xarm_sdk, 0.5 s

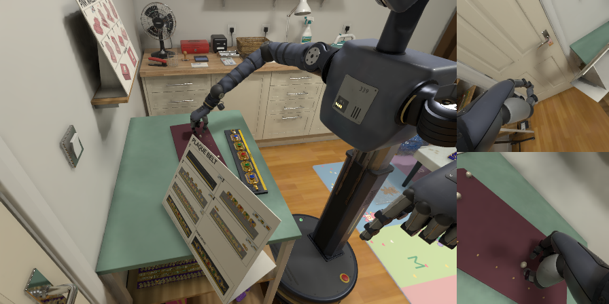R 473 -519 43, 0 0 -100, 100 0 0, 12, tips 15 28 124, 15 66 126, 7 44 74, -10 40 66, -21 39 59. L 398 384 414, 0 0 -100, -100 0 0, 0, tips 33 -78 94, 28 -110 121, 5 -40 64, -10 -38 59, -22 -37 55. Base. Camera 729 474 718, -31 -72 -62, -93 37 3
right.set_servo_cartesian([472.5, -518.7, 43.4, -179.9, -0.1, 89.9])
right.set_gripper_position(102)
right.move_thumb(15.3, 28.2, 124.0)
right.move_index(15.2, 65.8, 125.8)
right.move_middle(6.5, 43.7, 73.7)
right.move_ring(-10.0, 40.4, 66.2)
right.move_little(-21.4, 39.5, 59.2)
left.set_servo_cartesian([397.5, 384.3, 413.6, -179.8, 0.2, -90.1])
left.set_gripper_position(0)
left.move_thumb(32.7, -78.3, 94.5)
left.move_index(28.4, -109.7, 121.5)
left.move_middle(5.4, -40.0, 64.3)
left.move_ring(-9.8, -37.9, 58.5)
left.move_little(-22.2, -37.2, 54.6)
base.move(0.0, 0.0, 0.0)

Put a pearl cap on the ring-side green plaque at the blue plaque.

right.set_servo_cartesian([472.5, -515.0, 25.1, -179.9, -0.1, 89.9])
right.set_gripper_position(106)
right.move_thumb(15.4, 27.5, 124.1)
right.move_index(15.1, 66.3, 125.9)
right.move_middle(6.4, 43.8, 73.3)
right.move_ring(-10.0, 40.5, 66.2)
right.move_little(-21.2, 39.4, 59.2)
left.set_servo_cartesian([397.4, 384.3, 413.6, -179.8, 0.2, -90.1])
left.move_thumb(33.1, -77.8, 94.5)
left.move_index(28.3, -108.9, 121.6)
left.move_middle(5.7, -40.0, 64.6)
left.move_ring(-9.9, -38.0, 58.5)
left.move_little(-21.7, -37.3, 55.4)
base.move(-0.1, -0.1, 0.0)
